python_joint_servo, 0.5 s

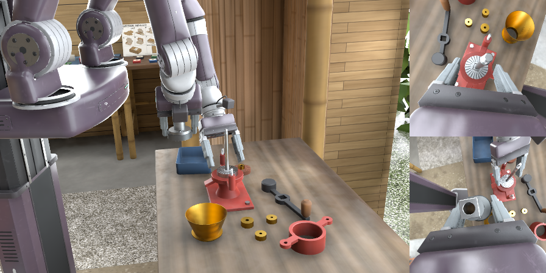R joints 1 14 36 118 63 39 19, 308 -67 246, -12 56 -82, 98 19 -1, 58. L joints -3 22 75 73 105 32 15, 409 55 108, 24 -52 -82, -91 -41 -1, 76. Torso joints 838. Base. Camera 453 -956 552, -9 93 -35, 100 8 -5
right.servo_j([0.009, 0.252, 0.627, 2.061, 1.099, 0.675, 0.332])
right.gripper.move(0.058)
left.servo_j([-0.057, 0.390, 1.316, 1.266, 1.827, 0.554, 0.262])
left.gripper.move(0.076)
torso.move(0.838)
base.move(0.000, 0.000, 0.000)

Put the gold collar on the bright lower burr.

right.servo_j([0.009, 0.255, 0.623, 2.059, 1.094, 0.677, 0.338])
right.gripper.move(0.047)
left.servo_j([0.232, 0.353, 1.184, 1.417, 1.508, 0.600, 0.315])
